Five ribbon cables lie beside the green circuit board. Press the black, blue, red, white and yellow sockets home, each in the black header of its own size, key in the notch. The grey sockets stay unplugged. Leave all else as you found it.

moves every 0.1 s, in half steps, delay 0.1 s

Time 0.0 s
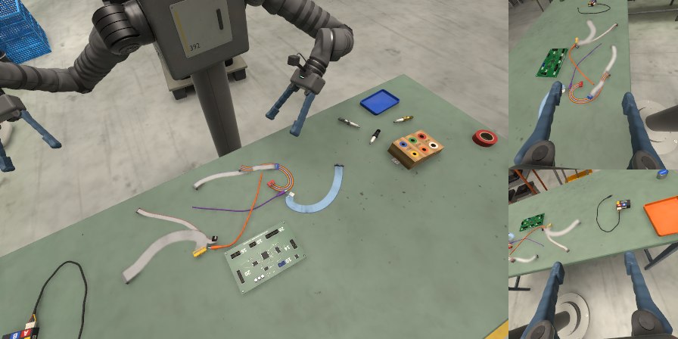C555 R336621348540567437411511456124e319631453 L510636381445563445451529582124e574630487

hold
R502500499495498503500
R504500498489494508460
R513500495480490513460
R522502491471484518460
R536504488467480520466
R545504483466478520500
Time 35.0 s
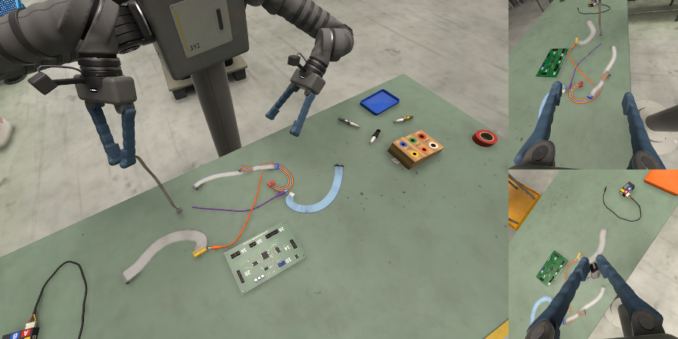C555 R422594323490586449406508532014e350556358 L510636381445563445451529582124e574630487

R433464524494496501500
R460480514
hold
hold
hold
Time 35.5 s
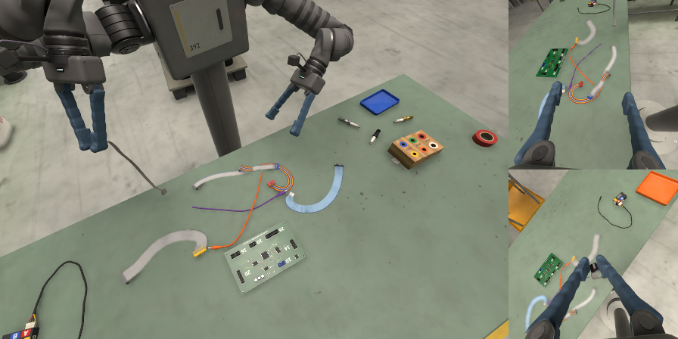C555 R412589327491584446405509530014e337557366 L510636381445563445451529582124e574630487

hold
hold
hold
hold
hold
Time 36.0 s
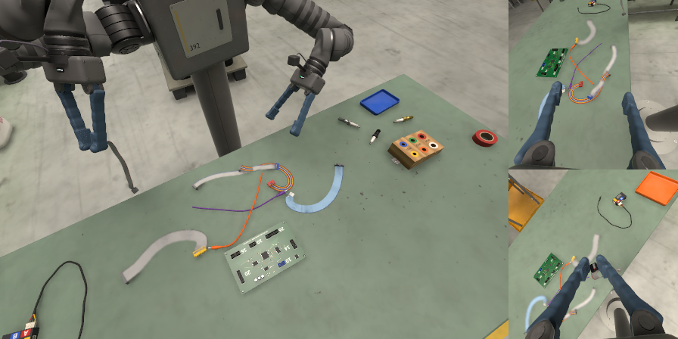C555 R411589327491584446405509530014e337557366 L510636381445563445451529582124e574630487

hold
hold
hold
hold
hold
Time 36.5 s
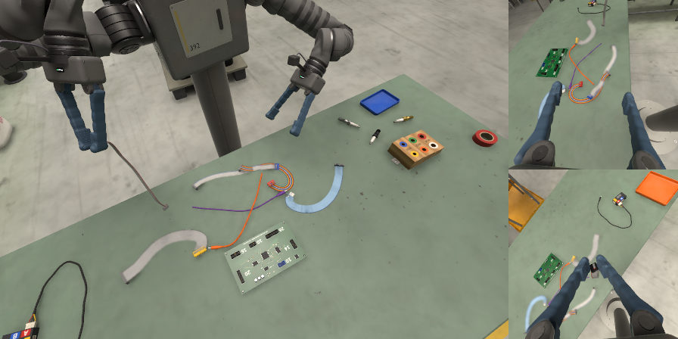C555 R411589327491584446405509530014e337557366 L510636381445563445451529582124e574630487

hold
hold
hold
hold
hold
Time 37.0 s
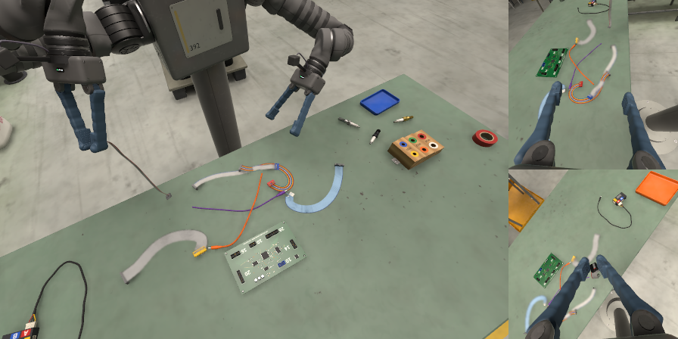C555 R411589327491584446405509530014e337557366 L510636381445563445451529582124e574630487

hold
hold
hold
hold
hold
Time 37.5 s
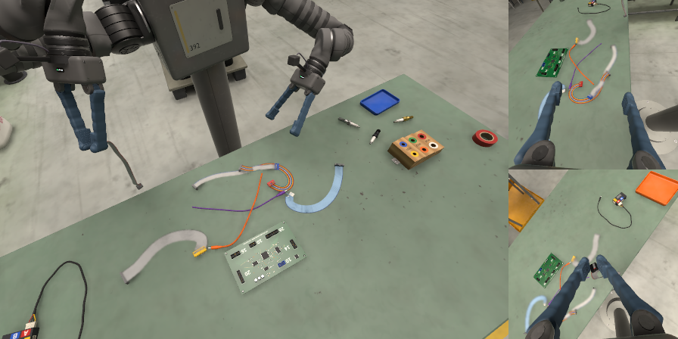C555 R411589327491584446405509530014e337557366 L510636381445563445451529582124e574630487

hold
hold
hold
hold
hold
